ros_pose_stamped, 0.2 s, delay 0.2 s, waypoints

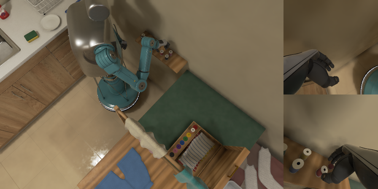R 440 -95 968, 7 2 -100, 97 24 7, 44, tips 15 17 125, 21 76 126, 4 76 126. L 163 293 513, -26 -21 -94, -72 -60 34, 30, tips 15 -24 124, 21 -69 125, 4 -69 125. Base. Camera 161 -876 2226, 4 35 -94, 97 -25 -6
right_pose: {position: {x: 0.4401, y: -0.0948, z: 0.9677}, orientation: {x: 0.616, y: 0.787, z: 0.028, w: 0.023}}
right_gripper: {position: 0.0436}
right_thumb: {thumb_x: 0.0152, thumb_y: 0.0174, thumb_z: 0.1246}
right_index: {index_x: 0.0212, index_y: 0.0764, index_z: 0.1258}
right_middle: {middle_x: 0.0041, middle_y: 0.0757, middle_z: 0.1258}
left_pose: {position: {x: 0.1627, y: 0.2933, z: 0.5125}, orientation: {x: 0.892, y: -0.418, z: -0.076, w: 0.153}}
left_gripper: {position: 0.0298}
left_thumb: {thumb_x: 0.0151, thumb_y: -0.0244, thumb_z: 0.1241}
left_index: {index_x: 0.0209, index_y: -0.0693, index_z: 0.1255}
left_middle: {middle_x: 0.0037, middle_y: -0.0692, middle_z: 0.1254}
base: {forward: 0.0000, left: 0.0000, turn_left: 0.000}

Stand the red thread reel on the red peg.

right_pose: {position: {x: 0.4401, y: -0.0949, z: 0.9511}, orientation: {x: 0.617, y: 0.786, z: 0.028, w: 0.021}}
right_gripper: {position: 0.0439}
right_thumb: {thumb_x: 0.0147, thumb_y: 0.0188, thumb_z: 0.1246}
right_index: {index_x: 0.0211, index_y: 0.0757, index_z: 0.1258}
right_middle: {middle_x: 0.0042, middle_y: 0.0740, middle_z: 0.1257}
left_pose: {position: {x: 0.1629, y: 0.2929, z: 0.5125}, orientation: {x: 0.892, y: -0.418, z: -0.076, w: 0.153}}
left_gripper: {position: 0.0299}
left_thumb: {thumb_x: 0.0152, thumb_y: -0.0242, thumb_z: 0.1241}
base: {forward: 0.0004, left: 0.0006, turn_left: 0.001}
